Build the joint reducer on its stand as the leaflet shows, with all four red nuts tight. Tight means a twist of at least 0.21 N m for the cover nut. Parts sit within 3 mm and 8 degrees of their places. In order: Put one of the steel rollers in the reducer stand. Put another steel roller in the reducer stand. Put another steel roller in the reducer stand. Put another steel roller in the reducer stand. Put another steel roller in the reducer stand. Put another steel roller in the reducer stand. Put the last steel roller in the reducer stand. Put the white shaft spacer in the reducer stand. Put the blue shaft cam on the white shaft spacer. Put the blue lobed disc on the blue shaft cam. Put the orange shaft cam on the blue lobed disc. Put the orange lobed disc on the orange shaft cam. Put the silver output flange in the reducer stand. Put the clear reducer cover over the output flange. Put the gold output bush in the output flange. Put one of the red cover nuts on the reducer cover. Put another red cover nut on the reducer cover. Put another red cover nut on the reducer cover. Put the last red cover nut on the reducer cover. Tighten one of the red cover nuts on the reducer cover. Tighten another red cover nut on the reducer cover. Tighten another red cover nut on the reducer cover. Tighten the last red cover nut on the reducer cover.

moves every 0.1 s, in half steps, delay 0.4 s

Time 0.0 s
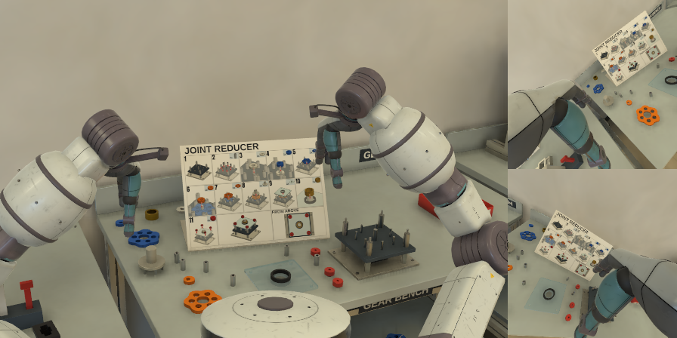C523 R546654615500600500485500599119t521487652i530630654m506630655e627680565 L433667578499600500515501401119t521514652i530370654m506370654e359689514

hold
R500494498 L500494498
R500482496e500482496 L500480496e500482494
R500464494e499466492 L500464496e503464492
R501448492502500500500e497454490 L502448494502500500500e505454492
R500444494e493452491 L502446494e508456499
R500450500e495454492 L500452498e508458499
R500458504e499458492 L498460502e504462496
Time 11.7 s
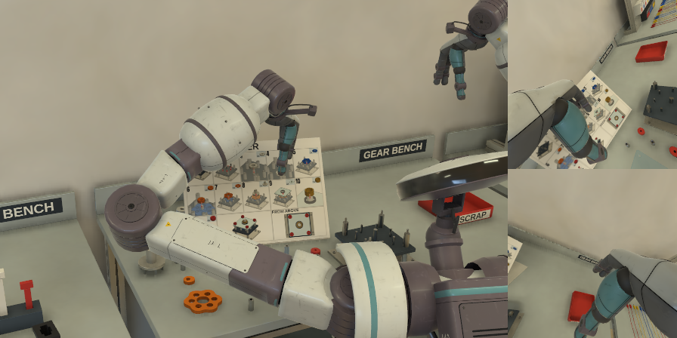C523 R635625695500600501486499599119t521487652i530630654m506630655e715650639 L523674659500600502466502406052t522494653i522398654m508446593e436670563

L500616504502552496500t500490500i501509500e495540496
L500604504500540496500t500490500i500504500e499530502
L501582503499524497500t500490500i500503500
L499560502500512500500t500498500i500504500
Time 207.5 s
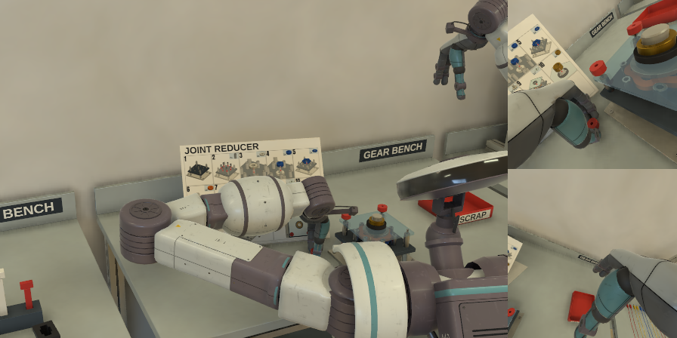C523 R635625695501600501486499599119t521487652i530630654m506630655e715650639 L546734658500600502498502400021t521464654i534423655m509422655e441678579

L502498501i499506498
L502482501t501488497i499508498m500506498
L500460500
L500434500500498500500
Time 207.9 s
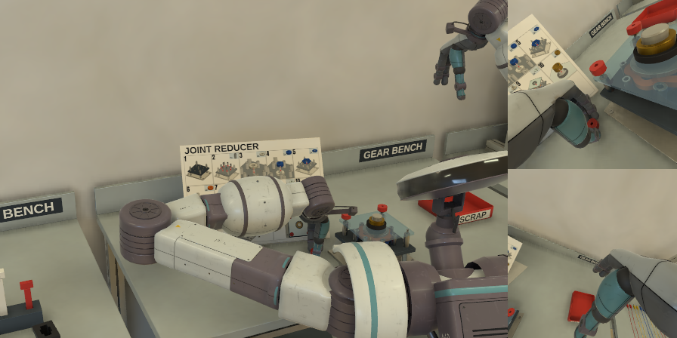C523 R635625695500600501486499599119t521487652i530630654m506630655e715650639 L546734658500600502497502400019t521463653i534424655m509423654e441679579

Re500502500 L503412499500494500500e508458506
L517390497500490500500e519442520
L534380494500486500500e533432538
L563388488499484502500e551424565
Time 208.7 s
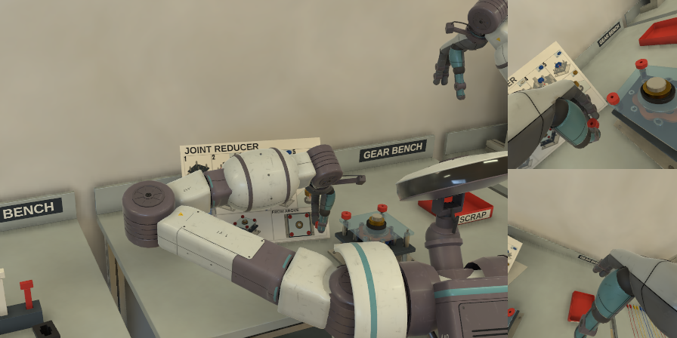C523 R635625695501600501486499599119t521487652i530630654m506630655e715650639 L551707657500600503505503400019t521463653i534425655m509423654e447663585

L634478476499484502500e635430597
L632492475500484500500e639438585
L626510474500486500500e639454576
L596538480500488500500e608480561
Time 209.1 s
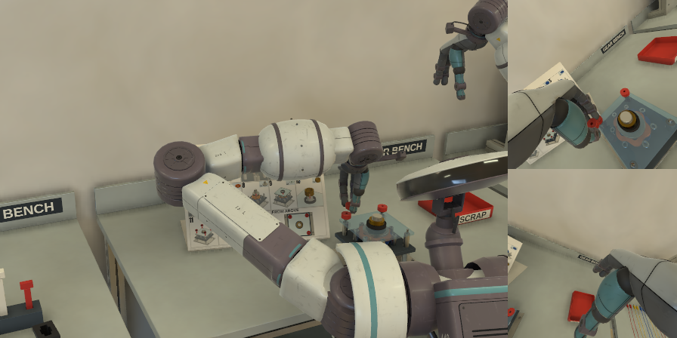C523 R635625695501600501486499599119t521487652i530630654m506630655e715650639 L574694653499600503517503402019t521463653i534425655m509423654e469646606

L562562488500492500500e575506547
L527562495e539518530
L507544499
L500522500
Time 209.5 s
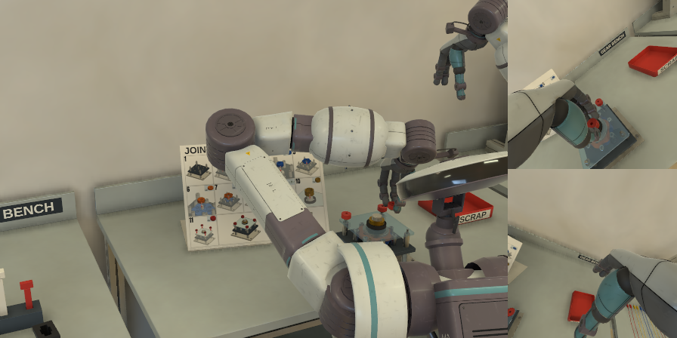C523 R635625695501600501486499599119t521487652i530630654m506630655e715650639 L600694648498600503528503404018t521463653i534425655m509423654e496636622

L500510500
hold
L500502500
hold
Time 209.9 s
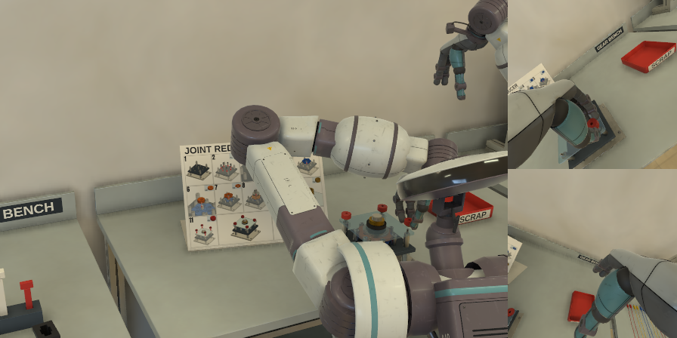C523 R635625695501600501486499599119t521487652i530630654m506630655e715650639 L606705647498600503531503405018t521463653i534425655m509423654e501640626

hold
hold
L498500504497500501500
L499500506
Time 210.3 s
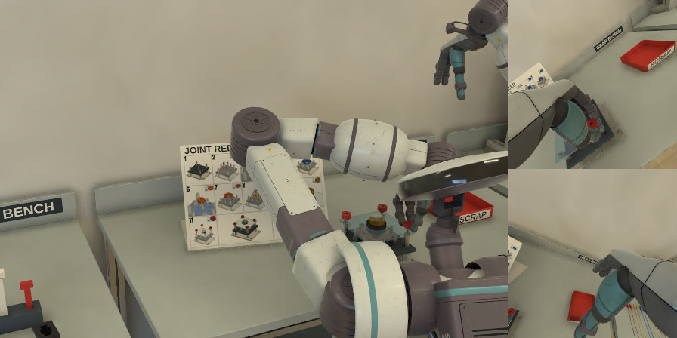C523 R635625695500600501486499599119t521487652i530630654m506630655e715650639 L606706647499600503530503405018t521463653i534425655m509423654e501640627

Lt502487497
hold
L500502500
L500504500
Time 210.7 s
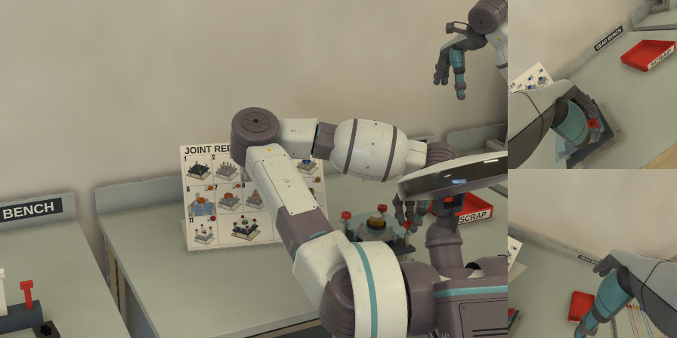C523 R635625695500600501486499599119t521487652i530630654m506630655e715650639 L606706647498600502530502405018t521463653i534425655m509423654e501640627

L500506500
L500506500
L500506500
L500504500
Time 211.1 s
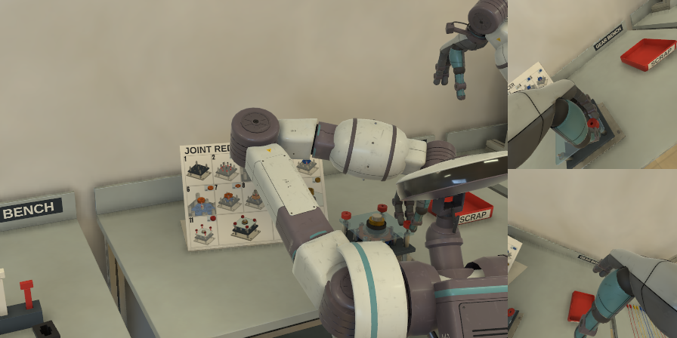C523 R635625695500600501486499599119t521487652i530630654m506630655e715650639 L606706648498600502530502405018t522463653i534425655m509423654e501641627

hold
L500502500499500502500
hold
hold
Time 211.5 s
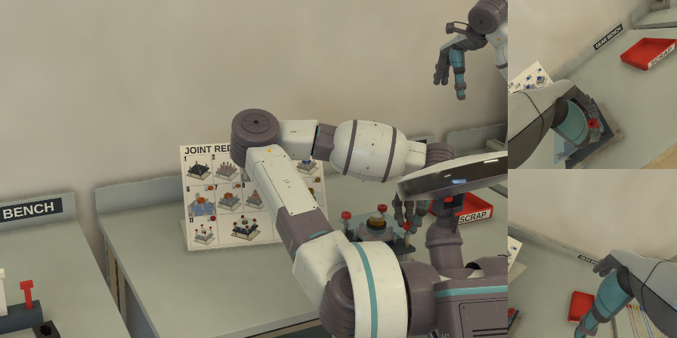C523 R635625695501600501486499599119t521487652i530630654m506630655e715650639 L606707648498600502530502405018t522463653i534425655m509423654e501641627

L500502500500526500500
L500500500500556500500t502489497m500505499e434528479
L498500499501578498500i499506498
L497500501501590498500e397558461
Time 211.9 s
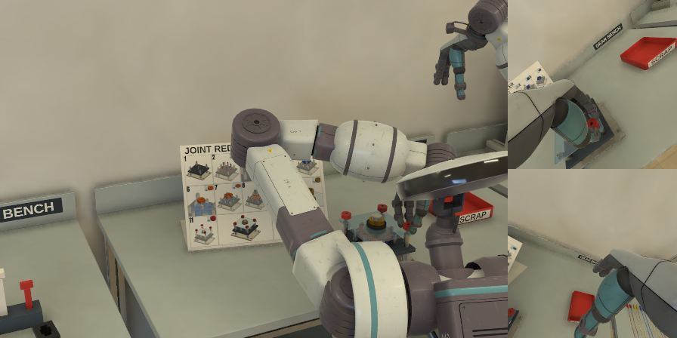C523 R635625695500600501486499599119t521487652i530630654m506630655e715650639 L606707648497600502530502405018t522463653i534425655m509423654e501641627

L497500501499590497500m500504498
L497500501500578496500t501492498i499505499m500503499
L499500502500548496500t499497500i499502500m500501500
Lt499500500i499500500m500499500
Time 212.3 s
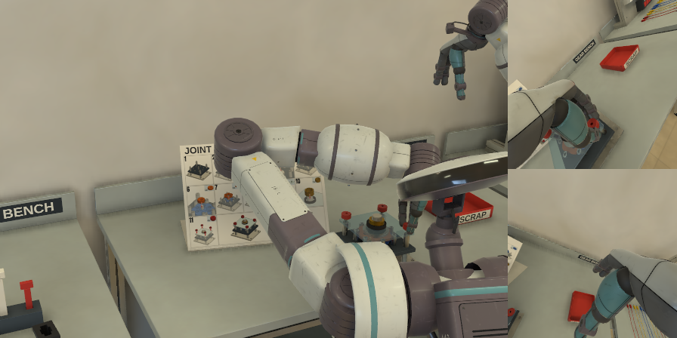C523 R635625695500600501486499599119t521487652i530630654m506630655e715651639 L606707648497600503482502402019t523463653i534425655m509424655e486649622

Lt499500500i500500499
L500498500t499500500i500499500m500498500
L500496500t499500499i500499500m500498500
L498490499500502500500t499502499i500497500m500496500
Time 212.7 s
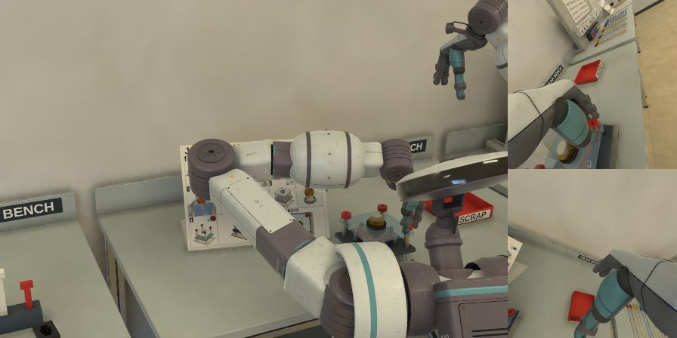C523 R635625695501600501486499599119t521487652i530630654m506630655e715650639 L606707648499600503447502415020t524464654i534424655m509423655e476658618

L498474499t499506499i500492499m500493500e500478491
L494454499500500500500t499508500i500491500m500492500
L473438496t499505500i500493500m500495500
L445436494500498500500t500501500
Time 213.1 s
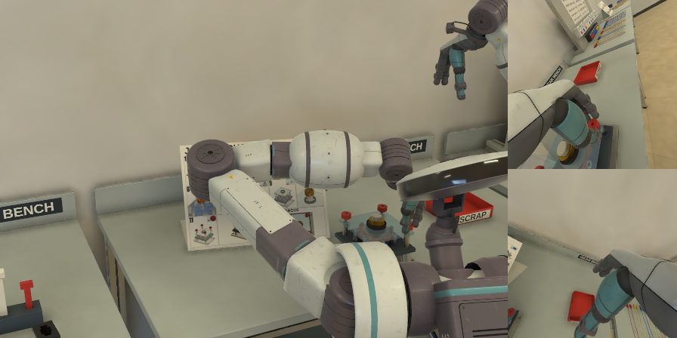C523 R635625695500600501486499599119t521487652i530630654m506630655e715650639 L606706648500600503447502415024t523466653i534422655m509421655e476658617

L410446492t500499500e432498429
L387462490498498499500e412514411
L375478486498496499500e407528399
L374488485e411538395
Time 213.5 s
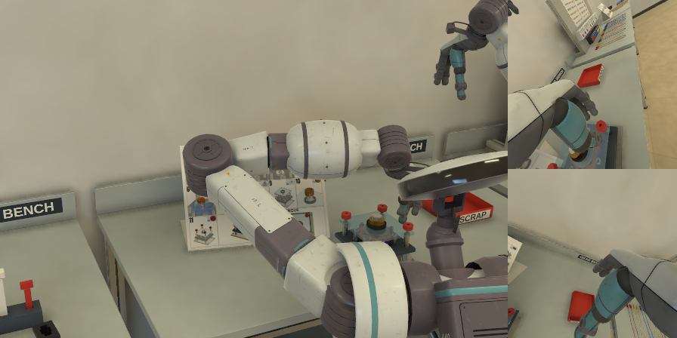C523 R636625695500600501486499599119t521487652i530630654m506630655e715650639 L600695647499600503447502415039t522472653i534413655m509413655e471653612

L372494485497496501500e420540390
L373494487497496501500e424542386
L373494487497496501500e437542387
L371494486499496502500e446544387
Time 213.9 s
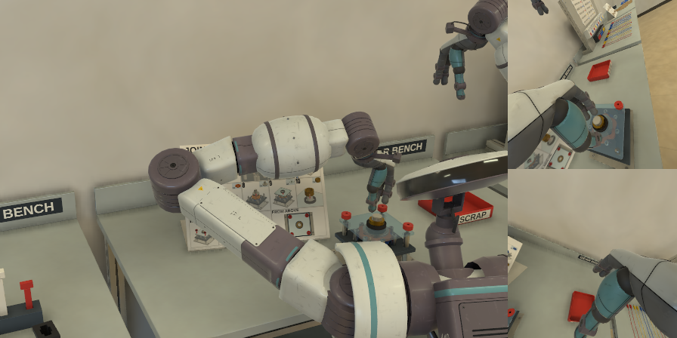C523 R635625695500600501486499599119t521487652i530630654m506630655e715651639 L576690644500600503449503414038t522471653i534413655m509413655e452658591

L371492486499496502500e453542386
L371494486497494501500e462540390
L373494487e470540397
L373494487499496502500e477538400
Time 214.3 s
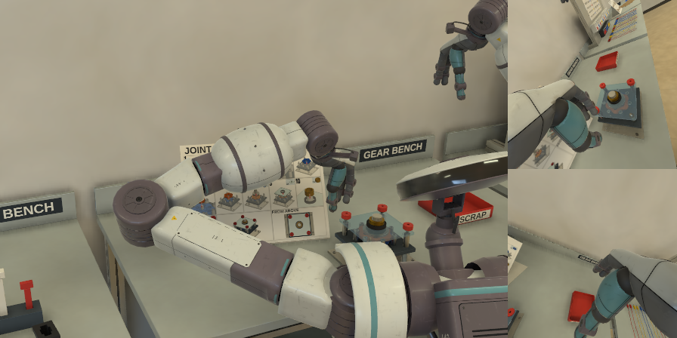C523 R635625695500600501486499599119t521487652i530630654m506630655e715651639 L550688642500600502451502413038t522471653i534413655m509413655e438667567

L373494487499496502500e484534405
L374494486497494501500e491526413
L374494485
L374492486499496502500
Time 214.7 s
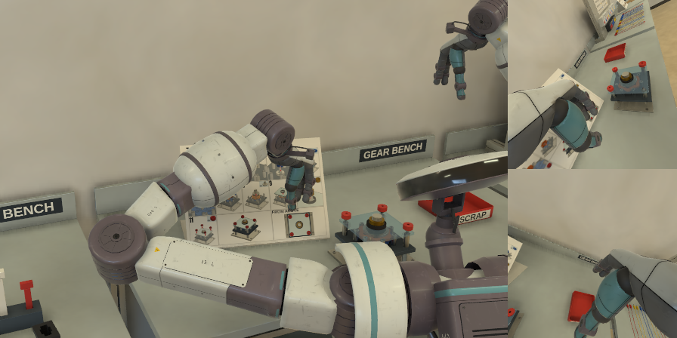C523 R635625695500600501486499599119t521487652i530630654m506630655e715651639 L520687638500600502454502411038t522471653i534413655m509413655e431676544

L373494487499496502500
L373492487499496502500
L379490488
L391484487499498502500
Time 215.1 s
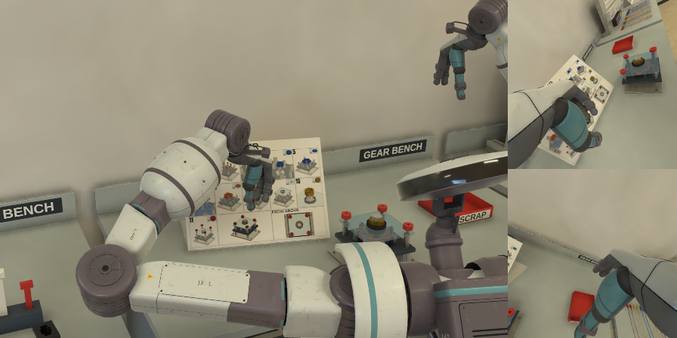C523 R635625695500600501486499599119t521487652i530630654m506630655e715650639 L497685636501600501457501410038t522471653i534413655m509413655e430682527

L418476491499498502500
L444470495
L473476500
L491490500
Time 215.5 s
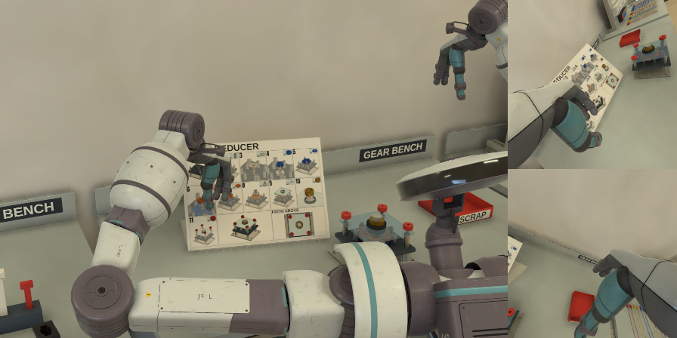C523 R635625695500600501486499599119t521487652i530630654m506630655e715650639 L472683633501600501458501409038t522471653i534413655m509413655e430685517

hold
hold
hold
hold
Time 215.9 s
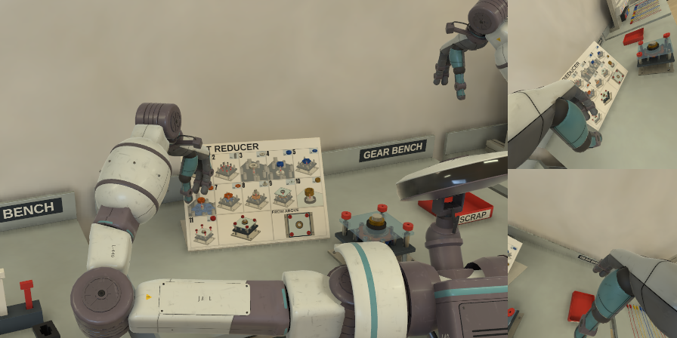C523 R635625695500600501486499599119t521487652i530630654m506630655e715650639 L464679632500600500459500409038t522471653i534413655m509413655e430685517

R496504500499500502500
R491508500498498504500
R487512500495496506500e503502499
R483514498494496508500e505504498
R478518496493496510500e504510502
R472520493491494514500e504510502
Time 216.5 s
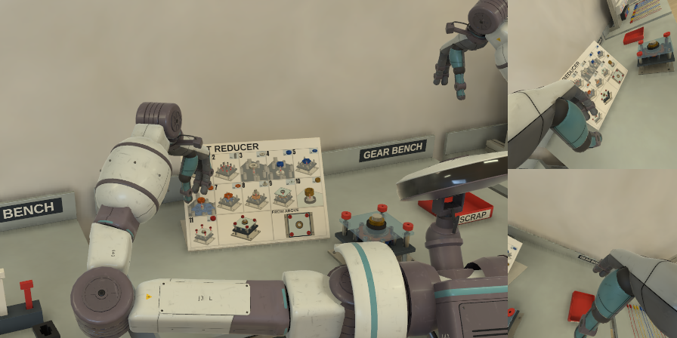C523 R635625695500600500486500599119t521487652i530630654m506630655e715651639 L464679632500600500459500409038t522471653i534413655m509413655e430685517

R470524494489494514500e507510499
R466526492485494517500e506514501
R461528490483494521500e505516503
R458532486482494523500e508518502
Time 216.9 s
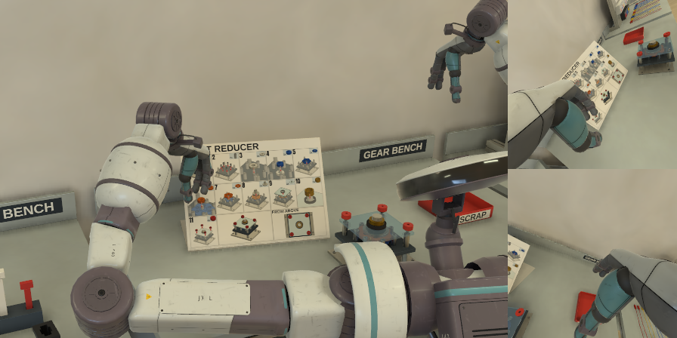C523 R630628694494600496483503598119t521487652i530630654m506630655e716652639 L464679632500600500459500409038t522471653i534413655m509413655e430684517

R455530483479494525500e509516500
R452530479475494528500e508520502
R451528476473496529500e511524501
R449526473468496529500e507526503
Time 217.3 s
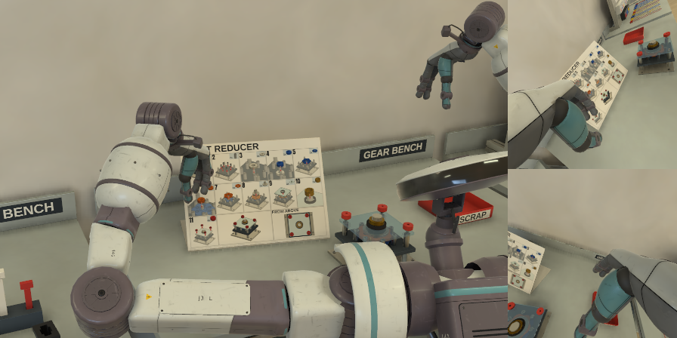C523 R622634691482597485477511597119t521487652i530630654m506630655e717655640 L464679632500600500459500409038t522471653i534413655m509413655e430684517

R449522468465498532500e512522499
R449518467461498534500e511526501
R450510465456500536500e514528498
R454506467451502536500e511530501
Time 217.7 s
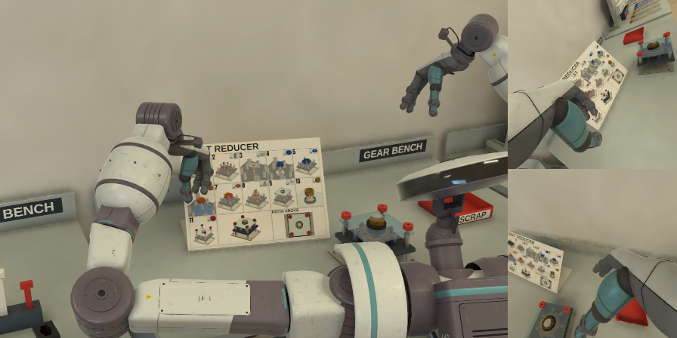C523 R610640685464586465470525592119t521487652i530630654m506630655e719659640 L464679632500600500459500409038t522471653i534413655m509413655e430684517

R455498469447504536500e512530499
R459490474442506537500e513532500
R464486478439508535500e515530496
R471478486434510535500e515534496
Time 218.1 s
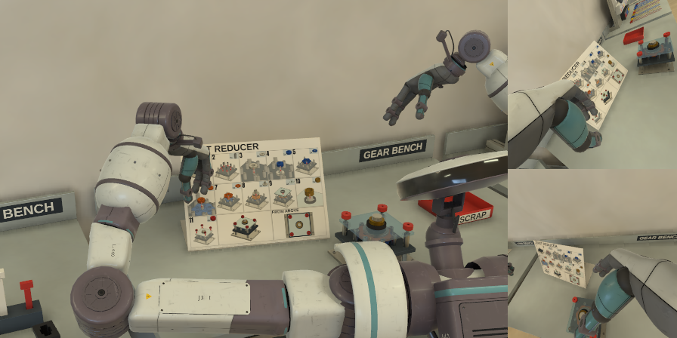C523 R600642678448565445462541583119t521486652i530630654m506630654e721665640 L464679632500600500459500409038t522471653i534413655m509413655e430684517

R476474495430510535500e516532494
R480472508424512532500e516536494
R487472523421512531500e517534493
R493474537417514529500e517536493
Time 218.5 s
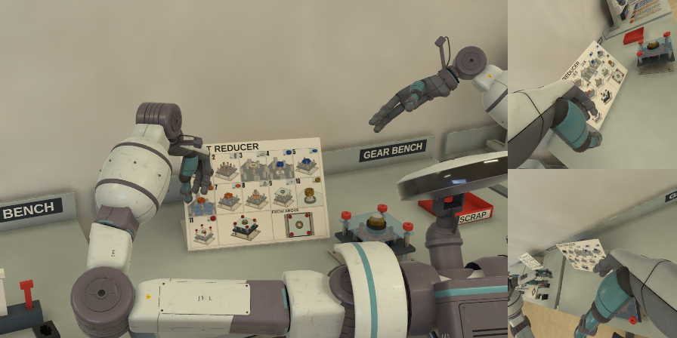C523 R591638672434524429453561564119t521486652i530630654m506630654e723670639 L464679632500600500459500409038t522471653i534413655m509413655e430684517

R502470550416514531500e518532491
R513448551423516531500e524512483
R527408544437522534500e531482473
R542372532451528536500e542460460
